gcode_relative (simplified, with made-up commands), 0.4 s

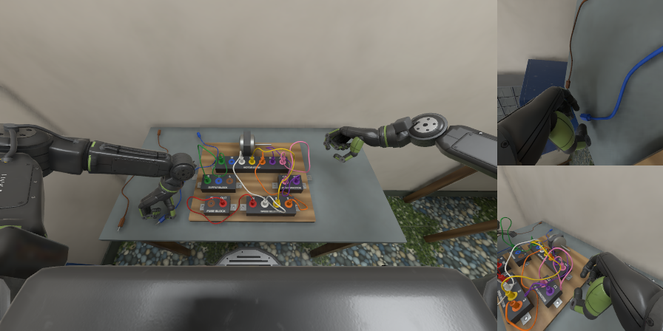R 429 -263 151, -25 54 -80, 91 40 -1, 12, tips 17 28 106, 17 66 108, 6 44 74, -10 41 66, -21 39 60. L 255 294 15, -64 0 -77, -8 -99 7, 16, tips 17 -25 106, 17 -69 108, 6 -44 74, -10 -41 66, -22 -40 59. Base. Head 0 56. Camera 93 -1 587, 56 0 -83, 0 -100 0

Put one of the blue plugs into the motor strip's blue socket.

T1 G91 G1 X0.0 Y0.0 Z0.0 A0.0 B0.0 C0.0 S11.9
T2 G91 G1 X-0.2 Y-0.3 Z-10.0 A0.0 B0.3 C0.1 S15.8
